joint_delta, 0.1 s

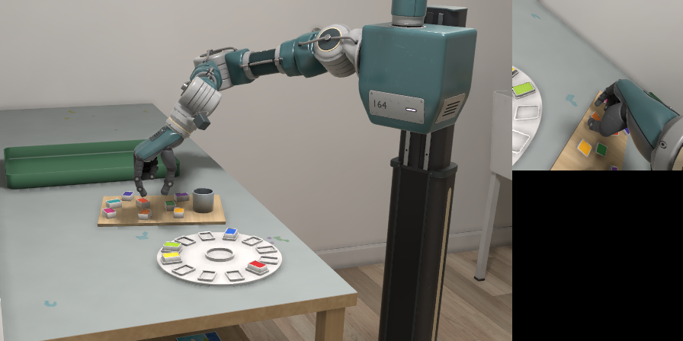R joints 34 74 -43 120 38 -81 77, 485 -343 86, 0 0 -100, 84 -55 0, 17, tips 15 24 124, 15 68 125, 6 43 73, -10 40 65, -21 39 59. Torso joints 688. Base. Camera 1489 767 601, -74 -61 -30, -64 77 3

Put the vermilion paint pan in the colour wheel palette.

R419666499497572735428502t500499501i500503500m500500502r500500502l501500501 B500500500
